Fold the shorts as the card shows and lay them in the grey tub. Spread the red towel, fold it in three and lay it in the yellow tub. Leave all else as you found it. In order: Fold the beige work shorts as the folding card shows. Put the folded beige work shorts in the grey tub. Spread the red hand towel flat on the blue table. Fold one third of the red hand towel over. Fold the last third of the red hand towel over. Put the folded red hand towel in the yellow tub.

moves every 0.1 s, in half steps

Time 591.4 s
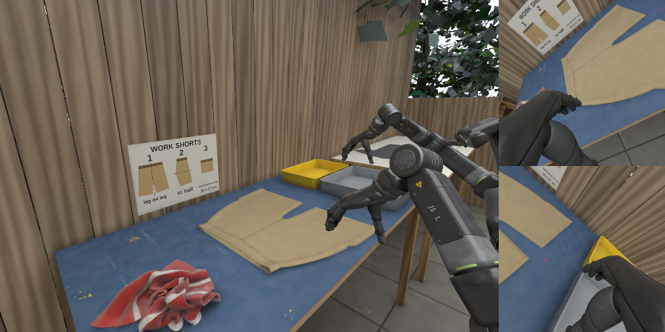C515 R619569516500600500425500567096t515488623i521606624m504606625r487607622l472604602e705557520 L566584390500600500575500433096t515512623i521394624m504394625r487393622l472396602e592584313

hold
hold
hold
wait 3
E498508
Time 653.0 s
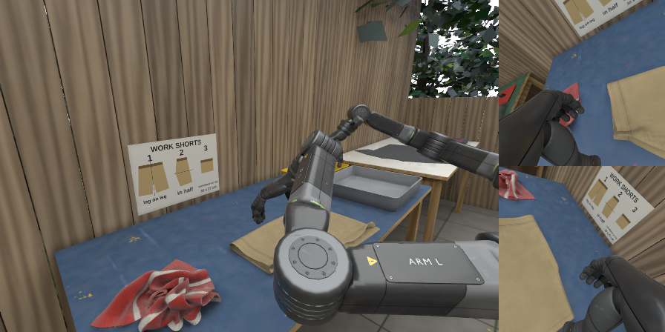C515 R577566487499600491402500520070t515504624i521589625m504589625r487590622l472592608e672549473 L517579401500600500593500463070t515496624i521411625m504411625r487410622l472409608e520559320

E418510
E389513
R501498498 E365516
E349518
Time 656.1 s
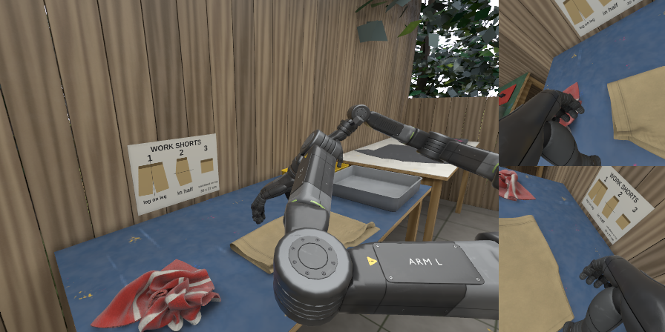C515 R577566487499600491402500520070t515504624i521589625m504589625r487590622l472592608e672549473 L517579401500600500593500463070t515496624i521411625m504411625r487410622l472409608e520559320

hold
hold
hold
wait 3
B500498503
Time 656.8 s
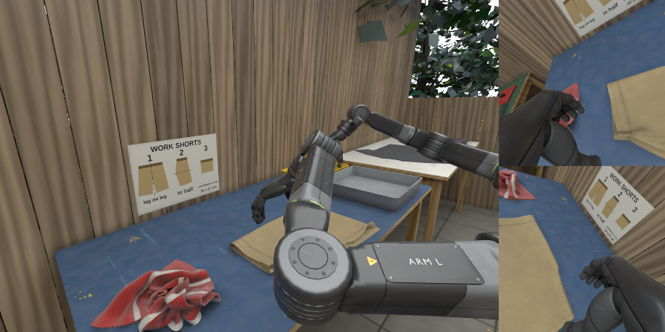C515 R577566487499600491402500520070t515504624i521589625m504589625r487590622l472592608e672549473 L517579401500600500593500463070t515496624i521411625m504411625r487410622l472409608e520559320

B500491509
B501482519
B502472529
B502463538
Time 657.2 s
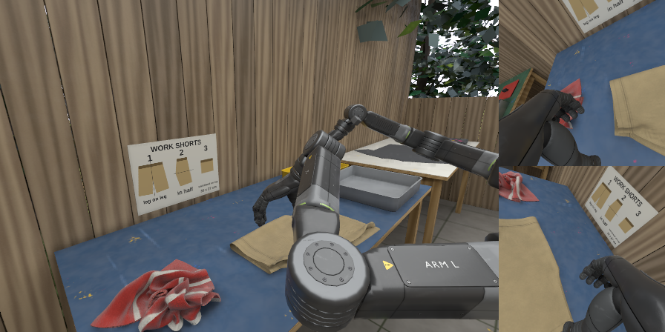C515 R574566488499600492401501515070t515504624i521589625m504589625r487590622l472592608e670549479 L519579398500600500595500468070t515496624i521411625m504411625r487410622l472409608e526559319

B502456545
B504449553
B505444558
B505440564
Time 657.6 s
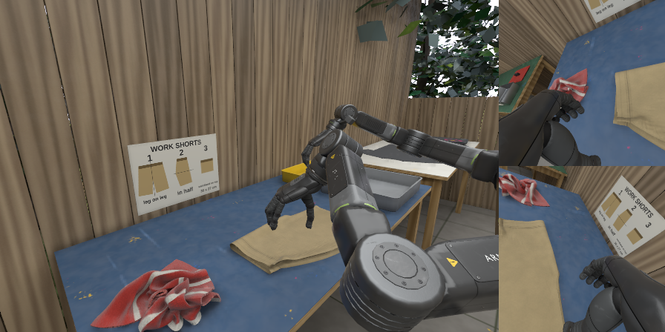C515 R568566491500600491400500500070t515504624i521589625m504589625r487590622l472592608e663549497 L527579394500600500598500483070t515496624i521411625m504411625r487410622l472409608e545559316

B505436568
B506433570
B506432571
B506432571
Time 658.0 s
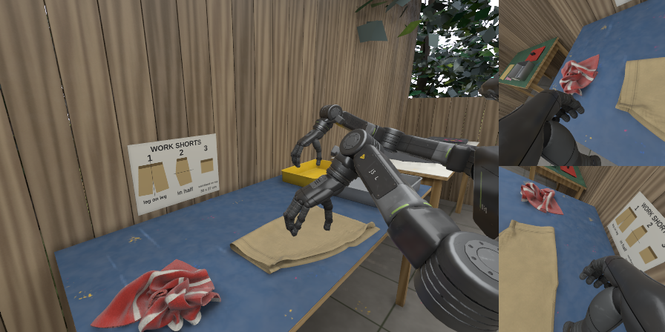C515 R557566492502600492402500479070t515504624i521589625m504589625r487590622l472592608e650549518 L538579389500600500600500503070t515496624i521411625m504411625r487410622l472409608e572559316

B506434570
B506437567
B505442561
B505446556
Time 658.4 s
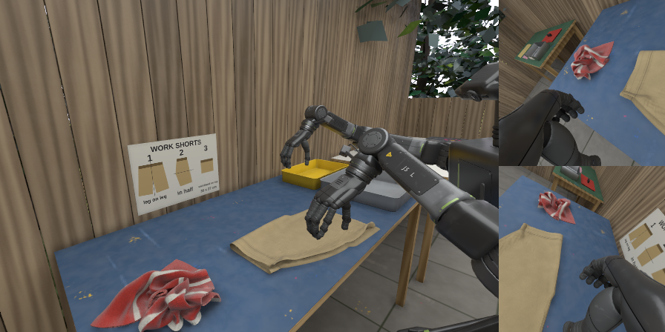C515 R547567492504600492408500460070t515504624i521589625m504589625r487590622l472592608e632549535 L549579387500600500597500524070t515496624i521411625m504411625r487410622l472409608e597559323

B504452551
B503460543
B502467534
B501475525
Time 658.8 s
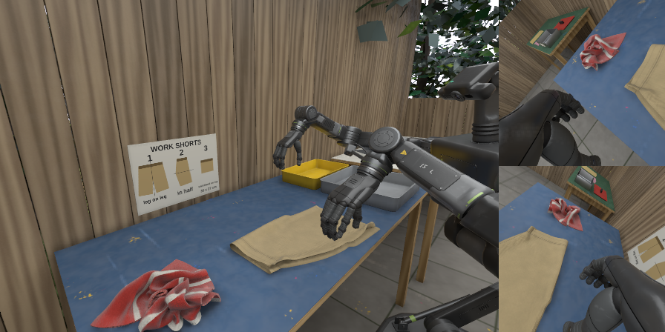C515 R540567491505600493415500448070t515504624i521589625m504589625r487590622l472592608e619548545 L556579387500600500593500536070t515496624i521411625m504411625r487410622l472409608e613559329

B500484517
B500494507
hold
hold
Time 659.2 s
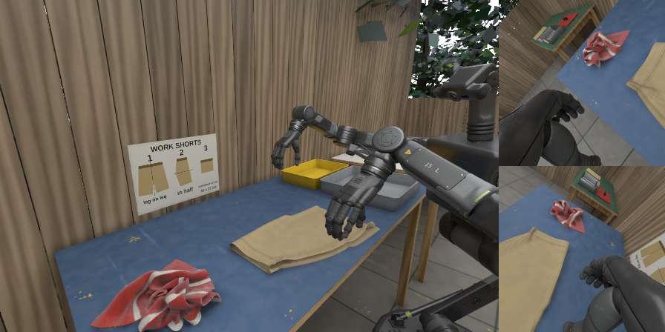C515 R539566490505600493416500445070t515504624i521589625m504589625r487590622l472592608e616548547 L558579387500600500592500539070t515496624i521411625m504411625r487410622l472409608e616559331

hold
hold
hold
hold
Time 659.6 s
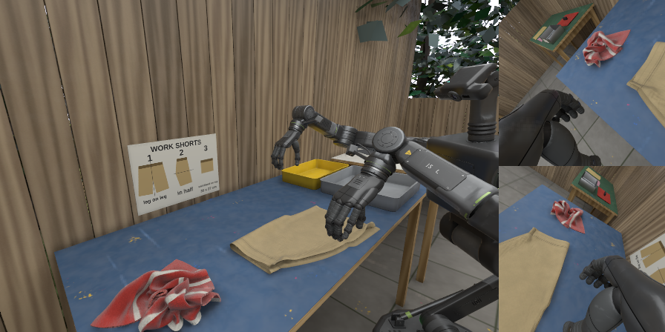C515 R539566490505600493416500445070t515504624i521589625m504589625r487590622l472592608e616549547 L558579387500600500592500539070t515496624i521411625m504411625r487410622l472409608e616559331

hold
R500502496 L504500508500498500500
R496508492500498500500 L507500518502496502500e492490508
R494518488500496500500 L507504530502496502500e488480514
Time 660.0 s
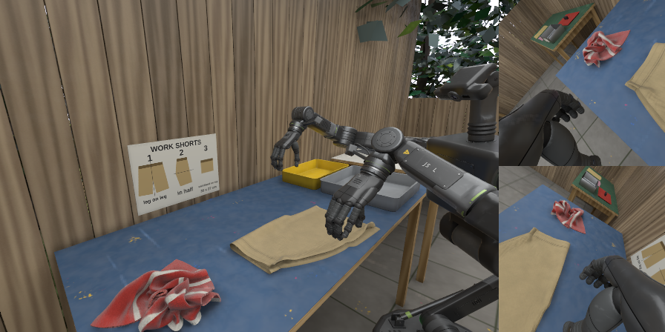C515 R538567489505600493417500445070t515504624i521589625m504589625r487590622l472592608e616549546 L558579388500600501591500540070t515496624i521411625m504411625r487410622l472409608e615558332

R491524482498496500500 L509506540502494502500e485476518
R487530478498496500500 L514510552504490504500e479472529
R485538474498494500500 L514514558504488504500e477468533
R485542474498492500500 L514518560504488504500e475466539
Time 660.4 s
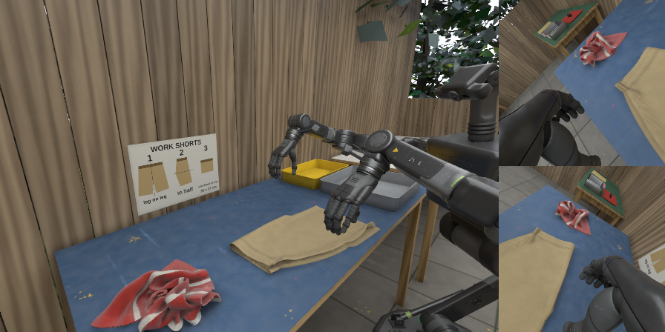C515 R535575484506599492419500441070t515504624i521589625m504589625r487590622l472592608e613552543 L560583400497600503588501547070t515496624i521411625m504411625r487410622l472409608e611552337

R485542476498494500500 L514522558504488504500e477468537
R487544476498494500500 L514526556504488504500e477468541
R489542476498494502500 L512526552504488502500e479466543
R491544478498494502500 L512528550504488502500e479474543
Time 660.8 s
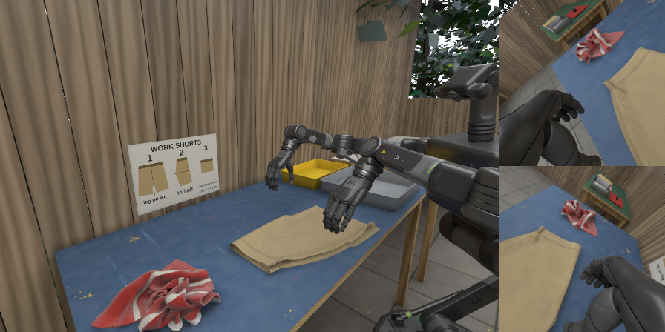C515 R532584479506599491422499438070t515504624i521589625m504589625r487590622l472592608e611557540 L562588411495600505584502554070t515496624i521411625m504411625r487410622l472409608e607545346

R493544480498494500500 L511530548504488504500e479482545
R493544482498494500500 L509532546504488504500e479494543
R495544482498494500500 L507532544504488504500e479504543
R496546484 L507536540504490502500e481506543
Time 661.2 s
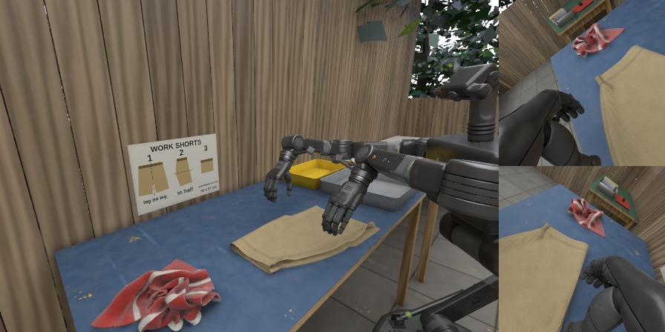C515 R530594476507599490425498434070t515504624i521589625m504589625r487590622l472592608e609562537 L564595421492599507579502562070t515496624i521411625m504411625r487410622l472409608e602543355

R498548484500496500500 L507538538502492502500e483500547
R500546486 L507542536500492500500e483508545
R502548486500496500500 L507546534500492500500e483520543
R500542488 L505544528500494500500
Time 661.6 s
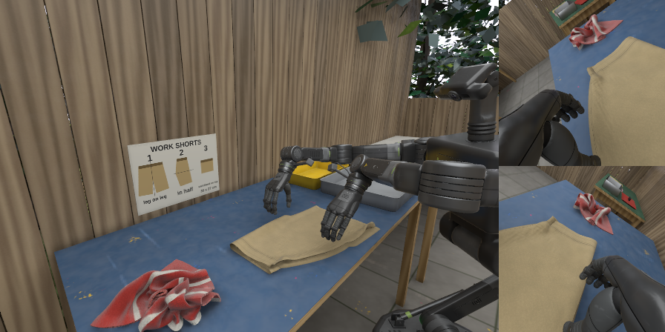C515 R530606472508599490427499432070t515504624i521589625m504589625r487590622l472592608e609567535 L565606430491599507574502567070t515496624i521411625m504411625r487410622l472409608e599545365

R502534490 L503536522500496500500
R502522494 L502526514
R504514496500498502500 L504518508502498500500
R502506498
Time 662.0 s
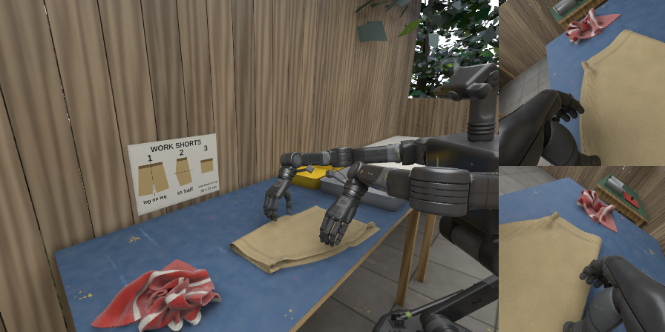C515 R530611471507599490427498431070t515504624i521589625m504589625r487590622l472592608e609571534 L566612433491599508573501569070t515496624i521411625m504411625r487410622l472409608e597549370

R502500498500500500500
hold
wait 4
L500498498
hold
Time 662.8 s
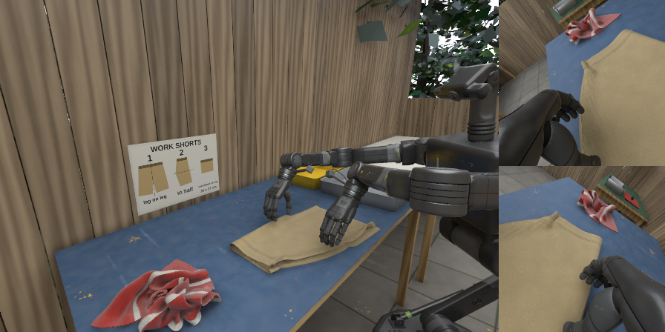C515 R529612471507599490427498432070t515504624i521589625m504589625r487590622l472592608e609571534 L565611433491599508573501569070t515496624i521411625m504411625r487410622l472409608e597549370

L502498498
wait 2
R500500498 L500500500
R500502500 L498504502
R500506502 L498506506
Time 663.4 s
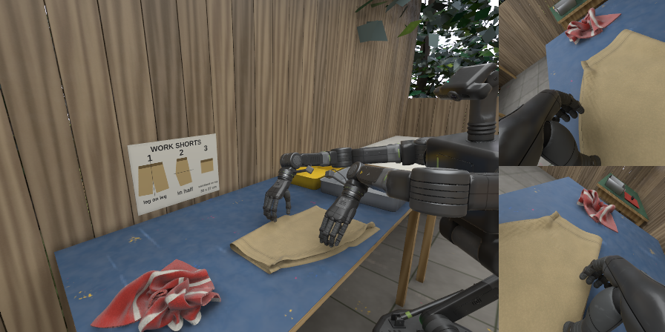C515 R529612471507599490427498432070t515504624i521589625m504589625r487590622l472592608e609571533 L565612433491599508573501569070t515496624i521411625m504411625r487410622l472409608e597550370

R500506502 L498506506498500502500
R500508502 L498506506
R500508500 L498506504
R500508500 L496508502
